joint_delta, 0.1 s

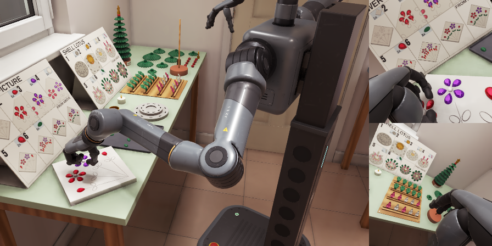R joints 69 131 -55 130 -71 56 -155, 418 -298 1096, 0 1 -100, 100 0 0, 96, tips 17 -13 122, 29 106 123, 6 107 125, -18 107 121. L joints -23 55 11 116 39 -57 37, 461 495 811, 5 -9 -99, -93 -37 -1, 8, tips 17 -29 107, 26 -64 108, 6 -43 74, -13 -40 66. Torso joints 602. Camera -251 1021 1455, 46 -73 -50, -83 -55 3

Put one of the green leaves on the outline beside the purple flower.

R500501500501500500500500t500500500 L593468408506389428626498t500498499i500501499m500500500r500500500
